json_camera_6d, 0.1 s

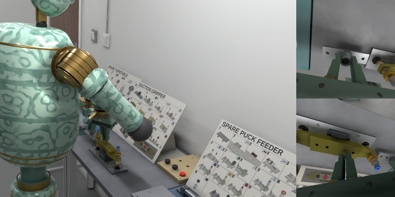R -186 172 1559, 5 87 49, -88 -20 44, 5. L -274 150 1719, -6 95 30, 52 29 -81, 23. Base. Camera 741, 7 -95 -30
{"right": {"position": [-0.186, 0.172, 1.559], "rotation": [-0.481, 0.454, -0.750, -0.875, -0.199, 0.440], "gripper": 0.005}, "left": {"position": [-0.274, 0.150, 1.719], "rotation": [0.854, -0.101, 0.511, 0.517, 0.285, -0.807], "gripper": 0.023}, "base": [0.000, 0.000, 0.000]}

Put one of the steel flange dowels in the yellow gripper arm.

{"right": {"position": [-0.186, 0.176, 1.560], "rotation": [-0.482, 0.454, -0.749, -0.875, -0.200, 0.441], "gripper": 0.000}, "left": {"position": [-0.273, 0.150, 1.718], "rotation": [0.854, -0.101, 0.511, 0.517, 0.285, -0.807], "gripper": 0.013}, "base": [0.000, 0.000, 0.000]}
